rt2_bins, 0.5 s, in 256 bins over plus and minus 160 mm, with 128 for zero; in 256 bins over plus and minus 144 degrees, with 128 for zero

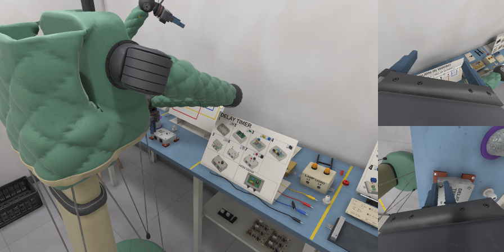R 470 253 54, 0 0 -100, 95 31 0, 16. L 728 245 656, 74 -45 -51, -56 -82 -9, 110. Base. Camera -374 -815 840, 65 59 -49, 67 -74 -1

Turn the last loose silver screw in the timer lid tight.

0 128 128 128 128 128 182 218 128 128 128 128 128 128 0 128 128 128
